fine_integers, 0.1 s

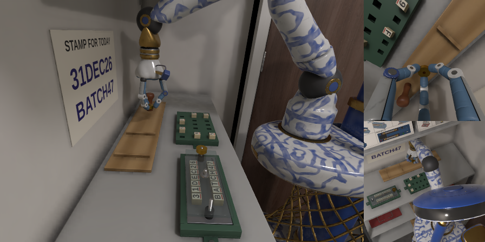R 585 -32 80, 1 0 -100, 99 15 1, 21, tips 0 -19 146, 16 9 146, -17 9 146. Base. Camera 492 611 307, -3 -91 -40, -100 0 5
58548,-3225,7950,20461,23739,116,2144,0,-1900,14630,1570,905,14634,-1681,894,14629,0,0,0

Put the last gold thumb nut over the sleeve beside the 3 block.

56763,1118,8831,18422,25375,54,679,0,-1410,14449,812,544,14325,-934,498,14324,8,-9,-4
